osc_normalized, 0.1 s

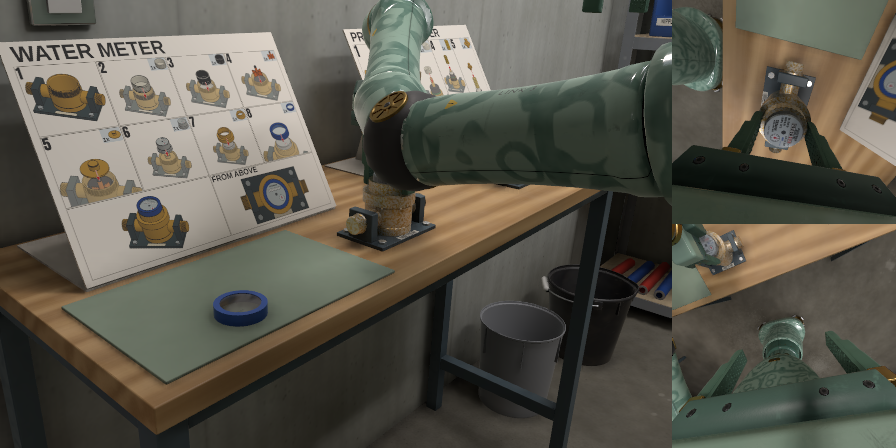R 398 -105 318, 0 0 -100, 0 -100 0, 110. L 611 51 75, 0 0 -100, 100 9 0, 58. Base. Camera 37 673 319, 69 -63 -35, -67 -74 2

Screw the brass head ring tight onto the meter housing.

[0.000, 0.000, 0.000, 0.000, 0.000, 0.000, -1.00, -0.003, 0.000, 0.004, 0.000, 0.001, -0.005, -0.31, 0.000, 0.000, 0.000]
